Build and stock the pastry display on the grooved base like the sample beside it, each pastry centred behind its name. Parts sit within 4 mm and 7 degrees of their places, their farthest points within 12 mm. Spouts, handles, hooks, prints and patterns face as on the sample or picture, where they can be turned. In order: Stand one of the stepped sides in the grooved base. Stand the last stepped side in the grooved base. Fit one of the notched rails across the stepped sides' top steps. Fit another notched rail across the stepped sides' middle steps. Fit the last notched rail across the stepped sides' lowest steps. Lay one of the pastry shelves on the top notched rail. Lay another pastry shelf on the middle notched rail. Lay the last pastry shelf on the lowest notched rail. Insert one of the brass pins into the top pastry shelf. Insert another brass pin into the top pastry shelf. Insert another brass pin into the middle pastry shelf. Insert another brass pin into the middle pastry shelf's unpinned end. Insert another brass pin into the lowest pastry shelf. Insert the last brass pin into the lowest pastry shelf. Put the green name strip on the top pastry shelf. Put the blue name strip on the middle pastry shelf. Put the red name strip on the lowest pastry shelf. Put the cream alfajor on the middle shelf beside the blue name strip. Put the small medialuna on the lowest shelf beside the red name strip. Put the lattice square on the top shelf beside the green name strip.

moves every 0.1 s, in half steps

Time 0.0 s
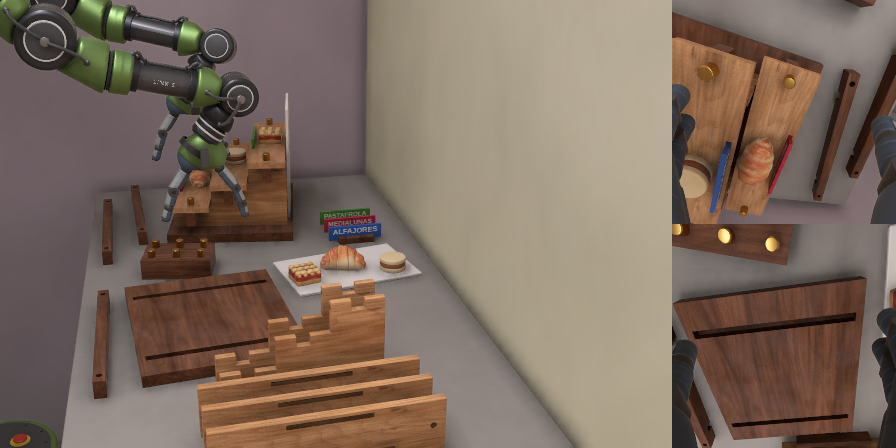C522 R439647640500600500597500526126t500425646i512574647m488574647e377561623 L423636702500600500403500474126t500575645i512426647m488426647e358553710

R496496500 L496498500t500499500i500501500m500501500
R504492497502500496500 L496496500t500491500i500509500m500509500
R517486493502502492500 L496494498500498500500t500488500i500512500m500512500
R536474486504504482500 L497494496503496499500t500489500i500511500m500511500
R553458477504508473500 L496492494504494500500t500489500i500511500m500511500
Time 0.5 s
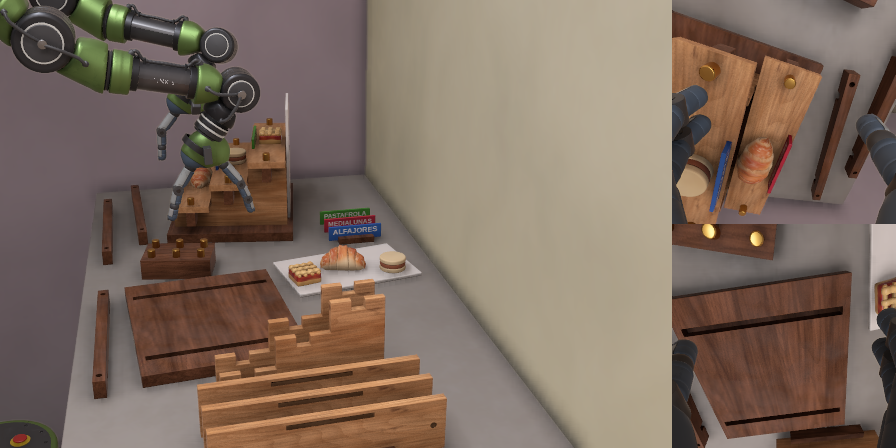C522 R443645639506600501597494524126t500425646i512574647m488574647e376562622 L424636702500600501404500473106t500562646i512439647m488439647e358552710

R564442469506510465500 L497492492504492500500t500489500i500511500m500511500
R570428461507512459500 L497490492504492500500t500489500i500511500m500511500
R569418458509510455500 L496492489504490500500t500489500i500511500m500511500
R566412456509510455500 L496492489506488501500t500489500i500511500m500511500
R557406457507510454500 L493494488507486499500t500489500i500511500m500511500
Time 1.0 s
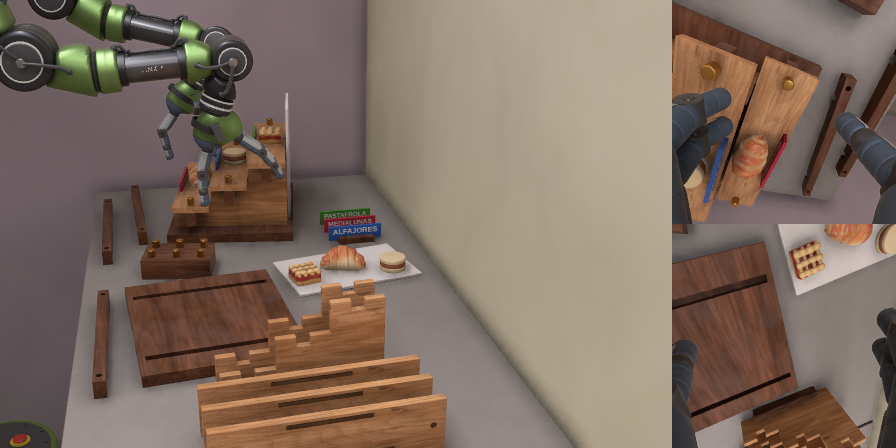C522 R459629630536593505592464516126t500425646i512574647m488574647e370568616 L424635700499600505406501466072t500545646i512456647m488456647e358552708

R549402455507510454500 L493496488507484499500t500489500i500511500m500511500
R540396455508510453500 L488498488507484499500t500489500i500512500m500512500
R532390453508510453500 L486500489507482499500t500488500i500512500m500512500
R522392455506510456500 L484502488508482497500t500488500i500512500m500512500
R516398459504508460500 L485502490509482495500t500497499i500502499m500502499
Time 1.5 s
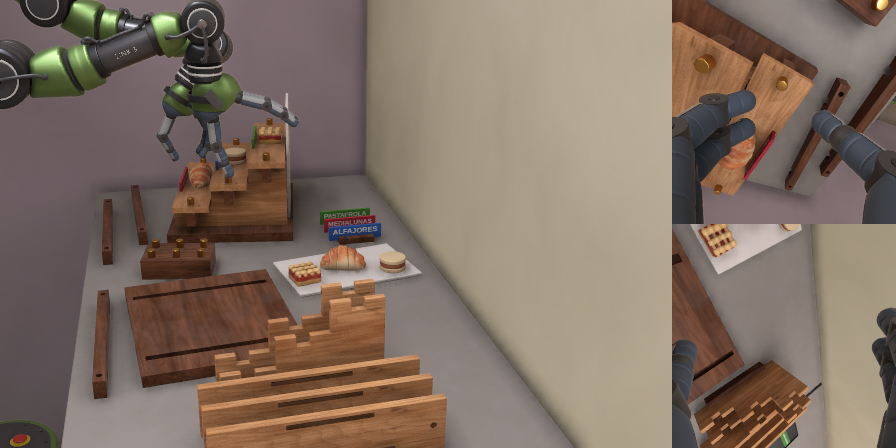C522 R467606620565576506576435507126t500425646i512574647m488574647e362574611 L422635697499599510411504454038t500528646i512473647m488473647e355556707

R510416467503506466500 L484502492507482495500t500492498i500507499m500507499
R505438476502506474500 L483502494507482495500t500495500i500505500m500505500
R503460486502504483500 L481502493505482494500
L478502494505482494500t500498500i500502500m500502500
R498490499 L478502496505482494500t500489497i500509498m500509498
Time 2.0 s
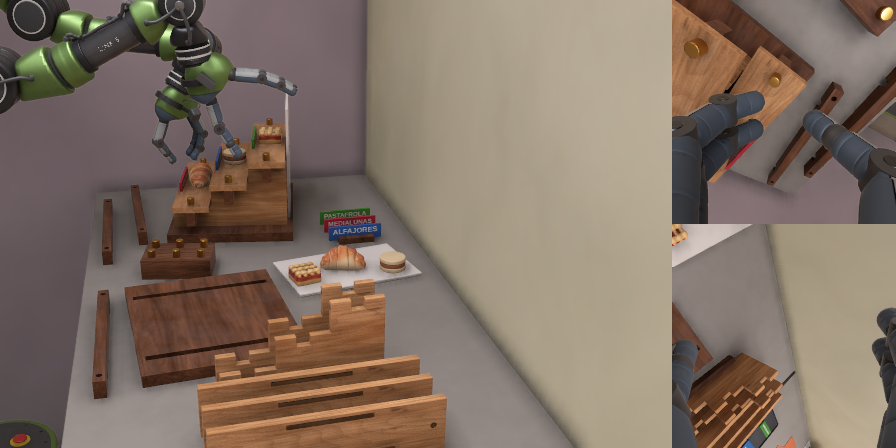C522 R469596616575566505565424504126t500425646i512574647m488574647e358577609 L419636695501599515418510443027t500522645i512478647m488478647e348563706

L473504496507482495500t500499500i500501500m500501500
L471506495507482495500
R497498501 L467508495507482495500
L464510496505482494500
L462512497504482495500
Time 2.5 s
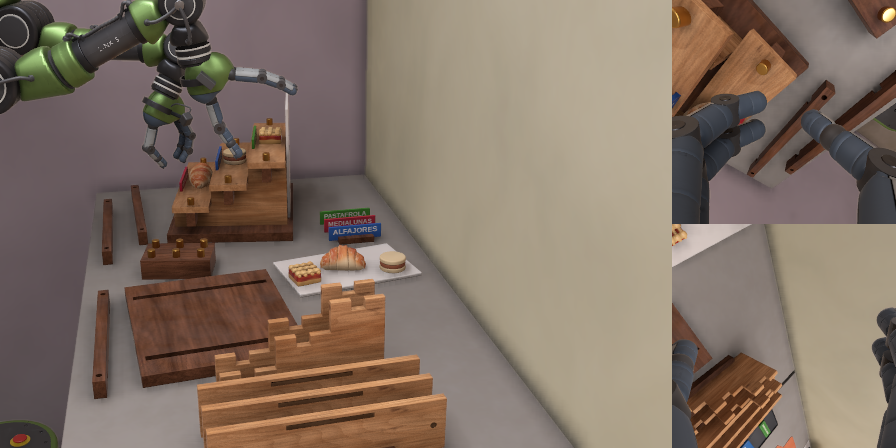C522 R469596616575565505565424504126t500425646i512574647m488574647e358577609 L413637694503598521427516434025t500521645i512479647m488479647e339570706

L460514496504482495500
L460516496504482495500
L460518496504482495500
L462518497504482495500
L463516498504482495500
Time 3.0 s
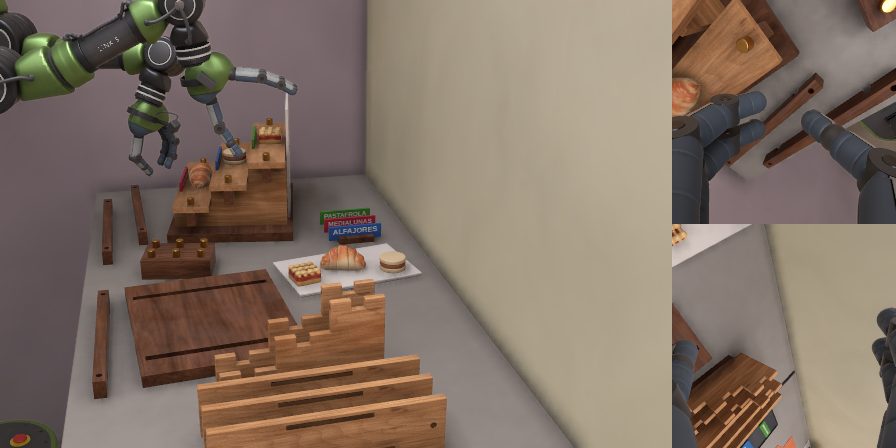C522 R469596616575565505565424504126t500425646i512574647m488574647e358577609 L406641693503597524436520426026t500522645i512479647m488479647e330576706

L465514499504482493500
L468512498504484493500
L472512498504484493500
L474510498503486495500
L479508498503488495500
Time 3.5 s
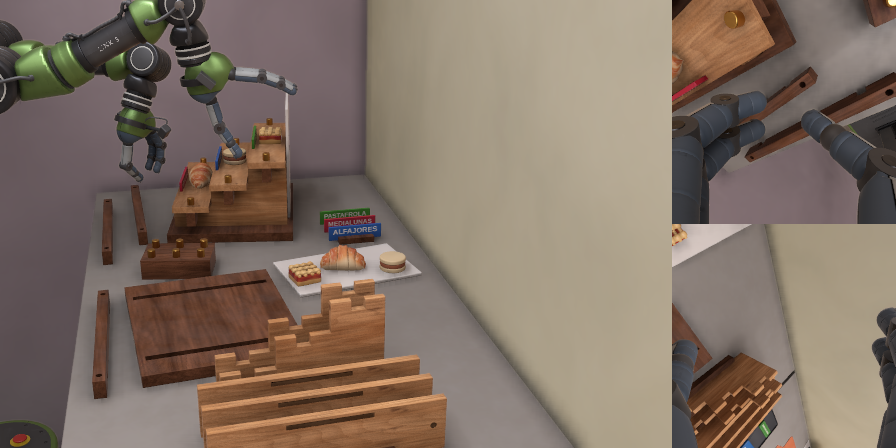C522 R469596616575565505565424504126t500425646i512574647m488574647e358577609 L399644693504596527448526419026t500522645i512479647m488479647e321580707

L478506500502490496500
L482504500502492496500
L482506500501494498500
L487504500501496498500
hold
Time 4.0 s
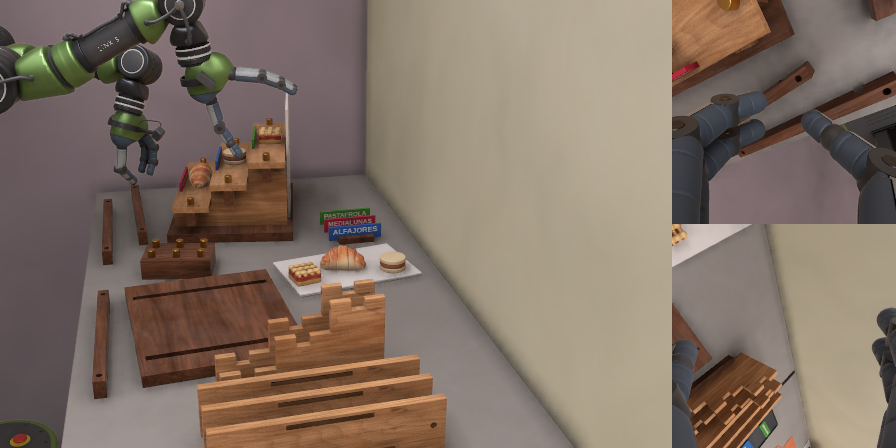C522 R469596616575565505565424504126t500425646i512574647m488574647e358577609 L396645693505596529452527417026t500522645i512479647m488479647e317582707

L493500501
hold
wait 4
R495496502
L496498503
hold
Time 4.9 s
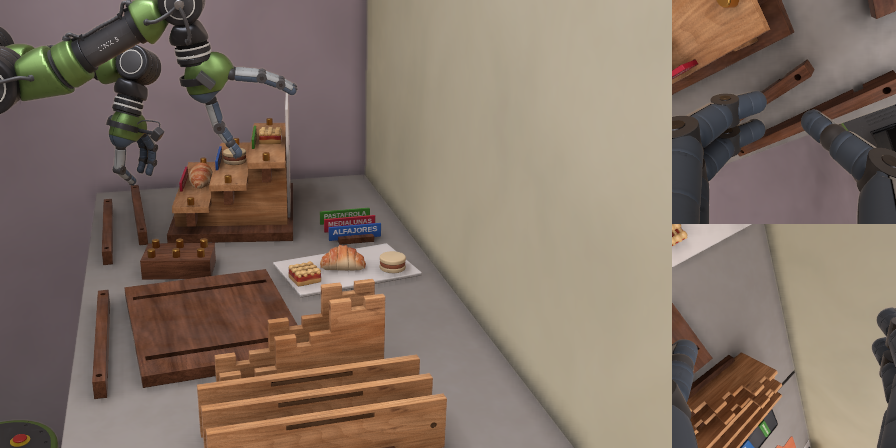C522 R469595616575565505565424504126t500425646i512574647m488574647e358577609 L396645693505596529452528416026t500522645i512479647m488479647e316582707

hold
hold
hold
B502495500
B506488499
B510480498
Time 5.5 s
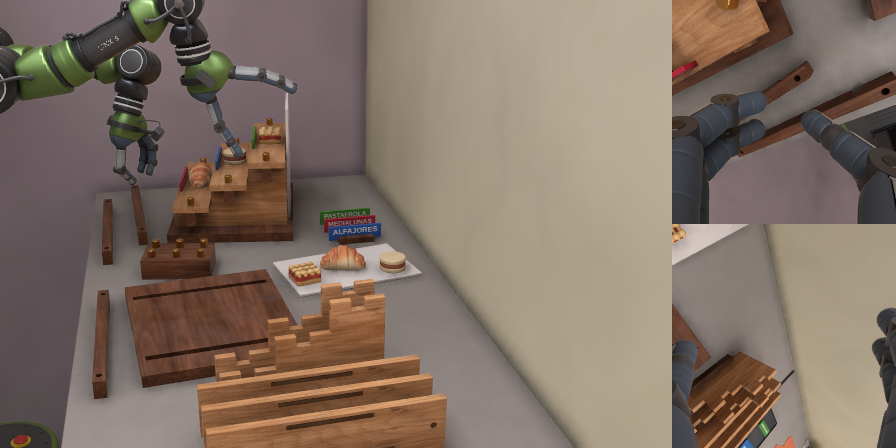C522 R470595615576565504565424504126t500425646i512574647m488574647e359577607 L396645692505596528452527416026t500522645i512479647m488479647e317582705

B514472498
L504500493 B518464498
B521458497
R500500496 B523453496
B526447496
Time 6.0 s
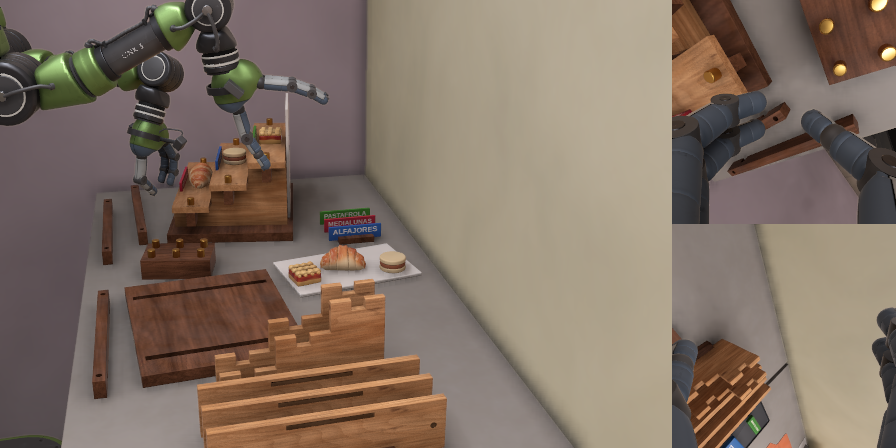C522 R484595596575565504565424503126t500425646i512574647m488574647e373577590 L412645674505596529451527417026t500522645i512479647m488479647e333582689

B528443496
B530440495
B531438495
B531436495
B531435495
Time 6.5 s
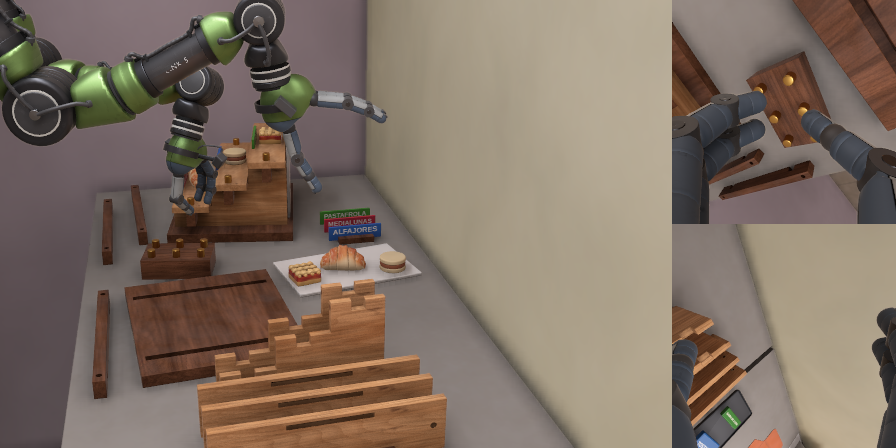C522 R507595565576565503565424502126t500425646i512574647m488574647e395577561 L436645644506596529450528418026t500522645i512479647m488479647e356582661

B531436495
B531438495
B529441495
B527445496
B525450496
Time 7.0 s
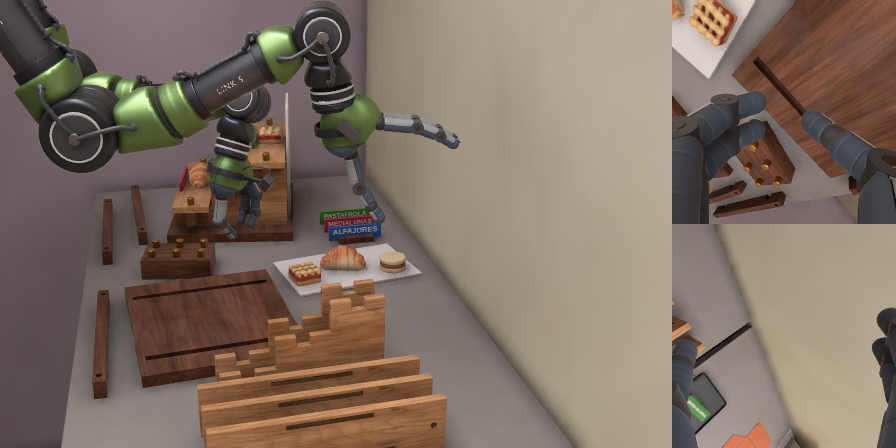C522 R529596533576566501566424501126t500425646i512574647m488574647e417577532 L459645614506596529449528419026t500522645i512479647m488479647e380582632

B522455497
B519461497
B516468498
B512476498
B508484499
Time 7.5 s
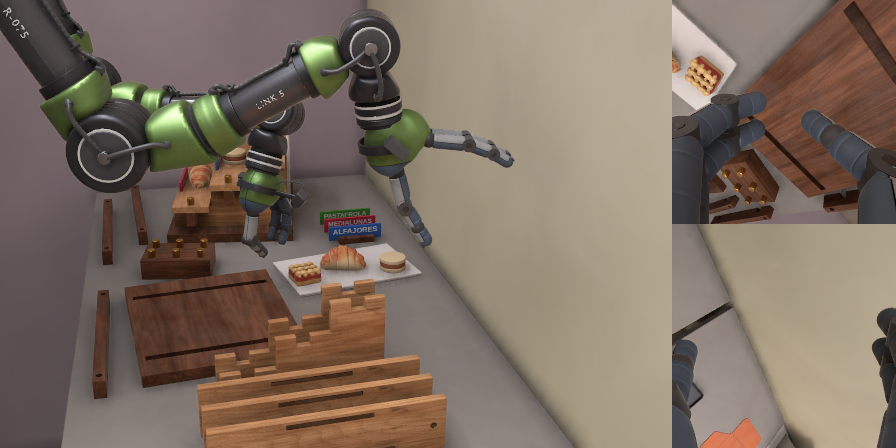C522 R542596514576566501566424500126t500425646i512574647m488574647e430577514 L473645595506596529448528419026t500522645i512479647m488479647e394582615

B504492499
hold
hold
hold
hold
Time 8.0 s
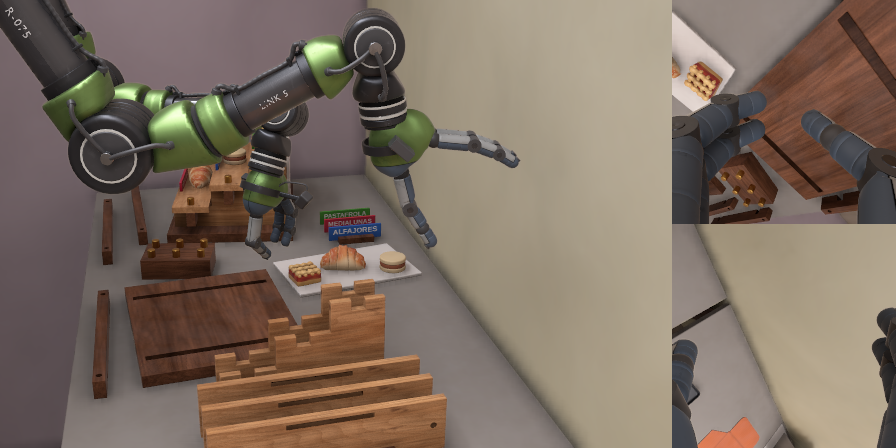C522 R543595513576565500565424500126t500425646i512574647m488574647e431577513 L474645594507596528448527419026t500522645i512479647m488479647e395582613

hold
L503498488498494499500
L505498480496488500500
L511496463492480498500
L517494451490472497500
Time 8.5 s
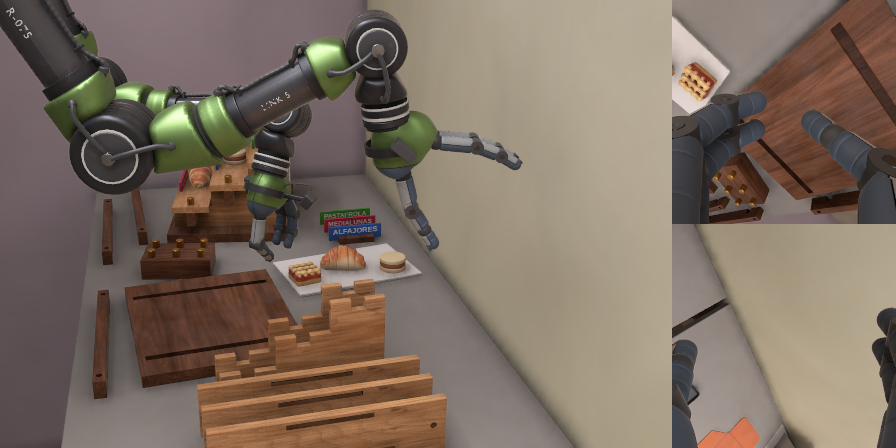C522 R543595513576565500565424500126t500425646i512574647m488574647e432577512 L475645591505596527452526416026t500522645i512479647m488479647e397582612

L524492436487466496500
R496498503 L529490427484460497500
L529492423484458497500
L531490419484456497500
L530490421484458497500
